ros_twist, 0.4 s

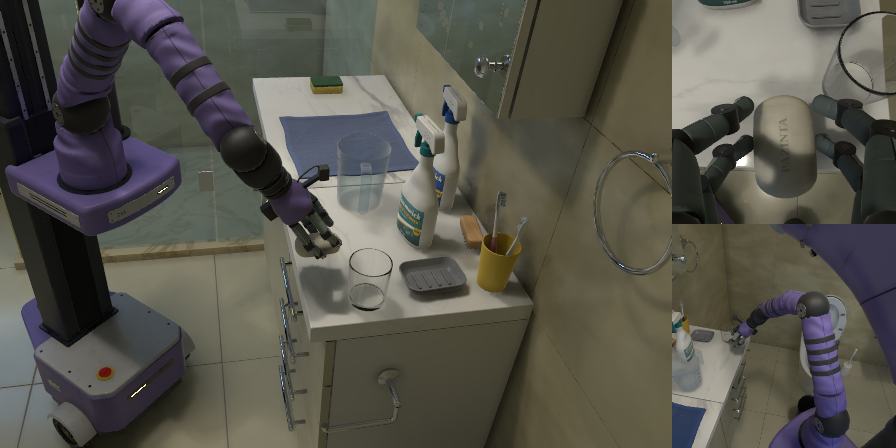R 657 58 228, 39 44 -81, 74 -67 0, 45, tips 18 -31 147, 18 30 147, -18 33 147, -18 -34 147. Camera 1142 -719 937, -41 69 -60, 83 55 6

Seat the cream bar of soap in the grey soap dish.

twist: {linear: {x: 0.073, y: 0.065, z: 0.104}, angular: {x: 0.00, y: 0.00, z: 0.00}}
gripper: {position: 0.046}
thumb: {thumb_x: 0.000, thumb_y: 0.000, thumb_z: 0.000}
index: {index_x: 0.000, index_y: 0.000, index_z: 0.000}
middle: {middle_x: 0.000, middle_y: -0.005, middle_z: -0.003}
ring: {ring_x: 0.000, ring_y: 0.003, ring_z: -0.001}
